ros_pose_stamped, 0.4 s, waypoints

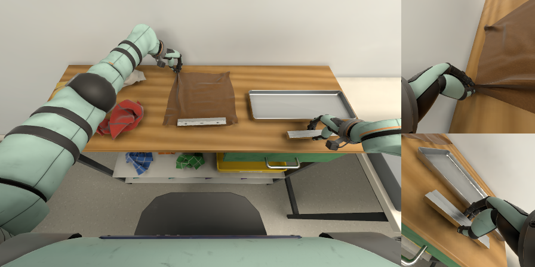R 380 -393 876, 3 0 -100, 100 -2 3, 21, tips 13 22 104, 21 55 105, 5 57 105. L 703 105 871, 2 -2 -100, -70 72 -3, 0, tips 12 -36 103, 18 -47 105, 3 -46 104. Base. Head 0 55. Camera 126 -3 1354, 47 0 -88, 0 -100 0
right_pose: {position: {x: 0.3803, y: -0.3935, z: 0.8760}, orientation: {x: 0.713, y: 0.701, z: 0.010, w: 0.010}}
right_gripper: {position: 0.0213}
right_thumb: {thumb_x: 0.0127, thumb_y: 0.0220, thumb_z: 0.1042}
right_index: {index_x: 0.0207, index_y: 0.0549, index_z: 0.1052}
right_middle: {middle_x: 0.0051, middle_y: 0.0570, middle_z: 0.1046}
left_pose: {position: {x: 0.7027, y: 0.1048, z: 0.8713}, orientation: {x: -0.376, y: 0.927, z: -0.012, w: 0.005}}
left_gripper: {position: 0.0000}
left_thumb: {thumb_x: 0.0124, thumb_y: -0.0358, thumb_z: 0.1031}
left_index: {index_x: 0.0185, index_y: -0.0469, index_z: 0.1051}
left_middle: {middle_x: 0.0035, middle_y: -0.0456, middle_z: 0.1038}
base: {forward: 0.0000, left: 0.0000, turn_left: 0.000}
head: {pan: -0.002, tilt: 0.960}

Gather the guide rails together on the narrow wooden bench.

right_pose: {position: {x: 0.3848, y: -0.3690, z: 0.8832}, orientation: {x: 0.713, y: 0.701, z: 0.010, w: 0.011}}
right_gripper: {position: 0.0064}
right_thumb: {thumb_x: 0.0197, thumb_y: 0.0551, thumb_z: 0.0892}
right_index: {index_x: 0.0169, index_y: 0.0337, index_z: 0.0960}
right_middle: {middle_x: 0.0041, middle_y: 0.0467, middle_z: 0.1003}
left_pose: {position: {x: 0.7026, y: 0.1050, z: 0.8714}, orientation: {x: -0.376, y: 0.927, z: -0.012, w: 0.003}}
left_thumb: {thumb_x: 0.0137, thumb_y: -0.0453, thumb_z: 0.0993}
left_index: {index_x: 0.0170, index_y: -0.0395, index_z: 0.1018}
left_middle: {middle_x: 0.0036, middle_y: -0.0441, middle_z: 0.1031}
base: {forward: -0.0002, left: 0.0000, turn_left: 0.000}
head: {pan: -0.004, tilt: 0.960}
